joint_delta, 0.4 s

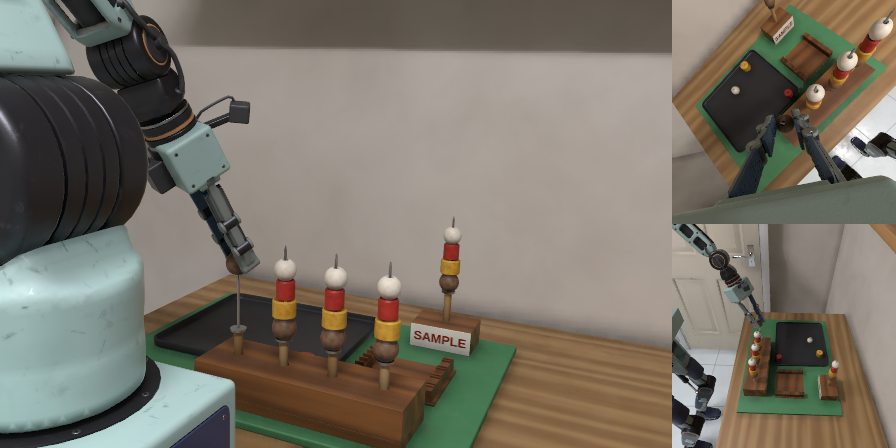R joints -91 31 -71 132 19 17 44, 455 117 1032, 46 -20 -86, -52 -85 -8, 29. Torso joints 423. Base. Camera -258 -327 1256, 90 39 -22, 40 -92 3

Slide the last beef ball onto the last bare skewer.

R642542676517553387485498 B500500500
